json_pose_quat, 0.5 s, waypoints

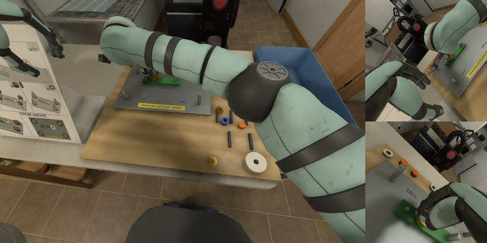R 604 186 56, 1 1 -100, 99 -17 0, 0, tips 21 39 100, 20 45 104, 4 58 107. L 419 301 242, 0 0 -100, -98 17 0, 42, tips 12 -12 104, 17 -66 105, 3 -67 105. Base. Head 7 42. Camera 225 19 393, 51 9 -85, 12 -99 -3
{"right": {"position": [0.604, 0.186, 0.056], "rotation": [0.001, -0.763, -0.646, -0.004], "gripper": 0.000, "thumb": [0.021, 0.039, 0.100], "index": [0.020, 0.045, 0.104], "middle": [0.004, 0.058, 0.107]}, "left": {"position": [0.419, 0.301, 0.242], "rotation": [0.001, 0.642, -0.766, 0.000], "gripper": 0.042, "thumb": [0.012, -0.012, 0.104], "index": [0.017, -0.066, 0.105], "middle": [0.003, -0.067, 0.105]}, "base": [0.000, 0.000, 0.000], "head": [0.127, 0.730]}

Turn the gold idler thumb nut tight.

{"right": {"position": [0.603, 0.176, 0.057], "rotation": [-0.001, -0.767, -0.641, 0.001], "gripper": 0.044, "thumb": [0.012, 0.012, 0.105], "index": [0.017, 0.072, 0.105], "middle": [0.003, 0.066, 0.105]}, "left": {"position": [0.418, 0.297, 0.244], "rotation": [0.000, 0.642, -0.766, -0.001]}, "base": [0.000, 0.000, -0.001]}
